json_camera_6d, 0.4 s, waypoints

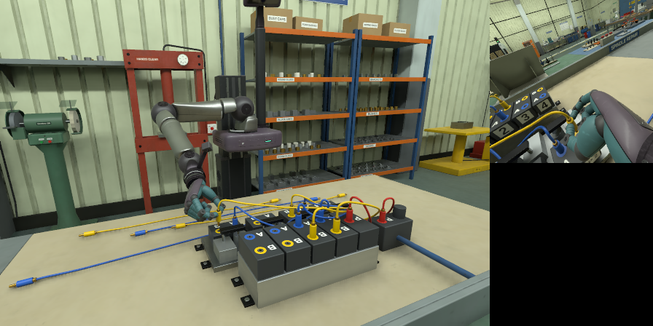R -64 139 665, 75 62 -25, -46 20 -87, 2, tips 18 35 107, 19 58 109, 7 46 61, -10 44 55, -22 42 50. Base. Camera 1212, -3 -97 -25
{"arm": {"position": [-0.064, 0.139, 0.665], "rotation": [0.482, -0.762, -0.432, -0.459, 0.200, -0.866], "gripper": 0.002, "thumb": [0.018, 0.035, 0.107], "index": [0.019, 0.058, 0.109], "middle": [0.007, 0.046, 0.061], "ring": [-0.010, 0.044, 0.055], "little": [-0.022, 0.042, 0.050]}, "base": [0.000, 0.000, 0.000]}

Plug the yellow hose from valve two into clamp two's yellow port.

{"arm": {"position": [-0.065, 0.140, 0.665], "rotation": [0.481, -0.762, -0.434, -0.461, 0.201, -0.864], "gripper": 0.000, "thumb": [0.020, 0.051, 0.098], "index": [0.022, 0.041, 0.098], "middle": [0.006, 0.046, 0.062], "ring": [-0.010, 0.044, 0.055], "little": [-0.022, 0.042, 0.050]}, "base": [0.000, 0.000, 0.000]}
